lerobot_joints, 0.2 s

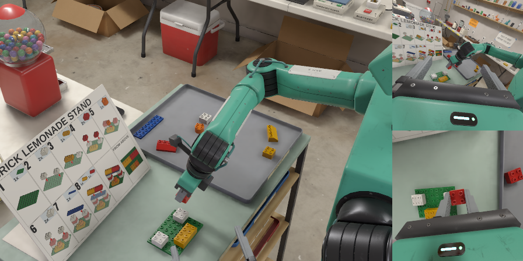R joints 77 12 -87 106 -124 95 93, 532 58 78, 37 0 -93, -2 -100 0, 30. L joints -23 37 64 144 -57 67 -17, 326 342 328, 63 -77 -7, -75 -63 21, 110. Torso joints 585. Camera 118 803 1029, 34 -68 -65, -89 -46 1
{"right_j1.pos": 76.7, "right_j2.pos": 11.8, "right_j3.pos": -87.4, "right_j4.pos": 105.9, "right_j5.pos": -124.1, "right_j6.pos": 94.6, "right_j7.pos": 92.9, "right_grip.pos": 28, "left_j1.pos": -23.1, "left_j2.pos": 36.9, "left_j3.pos": 63.8, "left_j4.pos": 143.8, "left_j5.pos": -56.5, "left_j6.pos": 67.5, "left_j7.pos": -16.6, "left_grip.pos": 100, "t1.pos": 585.2}

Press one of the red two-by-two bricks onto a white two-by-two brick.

{"right_j1.pos": 76.5, "right_j2.pos": 4.1, "right_j3.pos": -87.2, "right_j4.pos": 99.1, "right_j5.pos": -124.8, "right_j6.pos": 95.8, "right_j7.pos": 95.9, "right_grip.pos": 0, "left_j1.pos": -23.1, "left_j2.pos": 36.9, "left_j3.pos": 63.8, "left_j4.pos": 143.8, "left_j5.pos": -56.5, "left_j6.pos": 67.4, "left_j7.pos": -16.5, "left_grip.pos": 100, "t1.pos": 585.2}
